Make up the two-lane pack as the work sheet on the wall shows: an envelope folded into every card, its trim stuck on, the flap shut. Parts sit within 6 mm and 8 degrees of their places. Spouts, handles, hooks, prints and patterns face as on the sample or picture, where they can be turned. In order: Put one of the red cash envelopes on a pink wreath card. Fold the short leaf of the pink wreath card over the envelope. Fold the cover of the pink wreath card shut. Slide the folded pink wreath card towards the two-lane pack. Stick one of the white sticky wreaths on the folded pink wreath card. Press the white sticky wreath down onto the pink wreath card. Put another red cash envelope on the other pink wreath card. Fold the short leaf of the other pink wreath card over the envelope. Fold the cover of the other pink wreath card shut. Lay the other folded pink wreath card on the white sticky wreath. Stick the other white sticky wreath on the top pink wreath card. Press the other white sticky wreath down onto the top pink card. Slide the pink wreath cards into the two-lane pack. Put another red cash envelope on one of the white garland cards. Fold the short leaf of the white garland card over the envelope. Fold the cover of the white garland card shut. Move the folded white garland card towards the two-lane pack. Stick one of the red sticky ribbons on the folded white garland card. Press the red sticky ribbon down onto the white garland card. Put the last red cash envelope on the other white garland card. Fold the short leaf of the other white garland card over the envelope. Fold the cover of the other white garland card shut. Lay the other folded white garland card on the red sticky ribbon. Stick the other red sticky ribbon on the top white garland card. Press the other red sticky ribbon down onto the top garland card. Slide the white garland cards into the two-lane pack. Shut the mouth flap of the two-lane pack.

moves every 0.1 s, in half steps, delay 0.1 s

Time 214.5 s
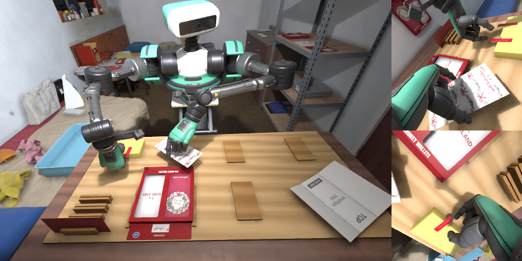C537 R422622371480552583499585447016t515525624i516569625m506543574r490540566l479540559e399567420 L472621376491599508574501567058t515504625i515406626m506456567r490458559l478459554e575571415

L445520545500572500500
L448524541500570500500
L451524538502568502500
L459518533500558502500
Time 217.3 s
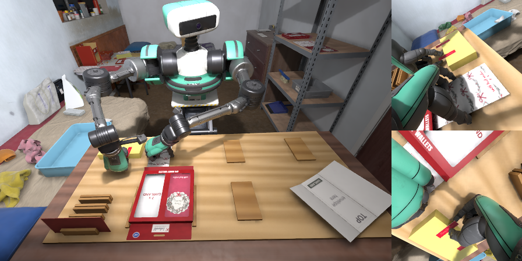C537 R422629374480552583499585447005t515532624i515560626m506543574r490540566l479539559e396570422 L454633379500598521600501496059t515505625i515405626m506456567r490458559l478459554e549586411

Rt500504500i501494500 Li500497500
Rt500504500i501493499 Lt500504499i500494499m500500501r500500501l500500501
Rt500504500 Lt500505499i500492499m500501504r500502503l500500502
Rt500504500 Lt500505499m500501505r500501505
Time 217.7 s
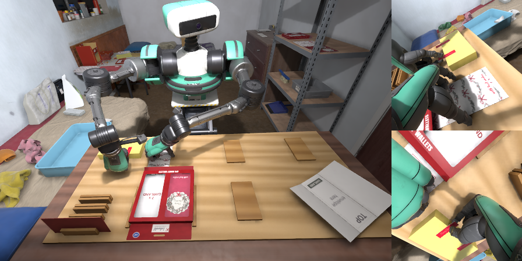C537 R422629374480552583499585447000t515537624i517553626m506543574r490540566l479539559e396570422 L454633379500598521600501496064t515508624i515400625m506456567r490459560l478459554e549586411

Rt500502500 Li500496499m500500505r500501505l500500502
Rt500503499i500496499r500500499 Lm500500504r500499503
Rt501507497i501492497m500500497r500500497l500501498 Lr500500502l500500502
Rt501511496i502489496l501500497 Lt500501500
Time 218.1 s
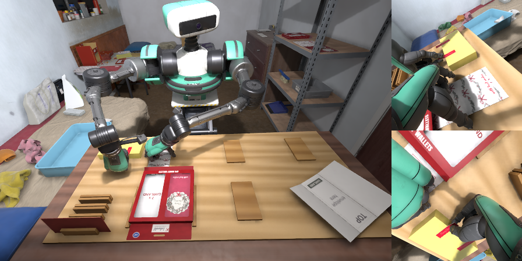C537 R422629374480552583499585447000t515538624i517552626m506543574r490540566l479539559e396570422 L454633379500598521600501496070t515511623i515395624m506456573r490460565l478459557e549586411

Rm500500497r500500497l501501497
Ri502490496m500500497r500500497l501501497
Rm500500497r500500497 Ll501501501
Rm500500497r500500497l500500498
